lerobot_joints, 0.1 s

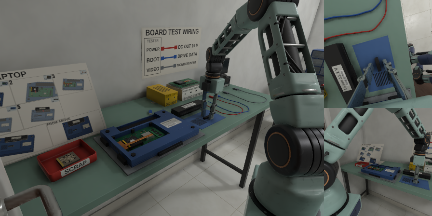R joints 55 33 3 93 -2 53 -122, 346 -425 22, 0 0 -100, -94 34 0, 34. Torso joints 231. Base. Camera 122 442 440, 44 -80 -42, -87 -49 3
{"j1.pos": 55.2, "j2.pos": 33.2, "j3.pos": 2.5, "j4.pos": 93.2, "j5.pos": -1.8, "j6.pos": 53.3, "j7.pos": -122.0, "grip.pos": 25, "t1.pos": 230.8, "forward.pos": 0.0, "left.pos": 0.0, "turn_left.pos": 0.0}

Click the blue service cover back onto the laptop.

{"j1.pos": 55.3, "j2.pos": 33.2, "j3.pos": 2.7, "j4.pos": 93.2, "j5.pos": -1.8, "j6.pos": 53.3, "j7.pos": -122.4, "grip.pos": 0, "t1.pos": 230.8, "forward.pos": 0.0, "left.pos": 0.0, "turn_left.pos": 0.0}
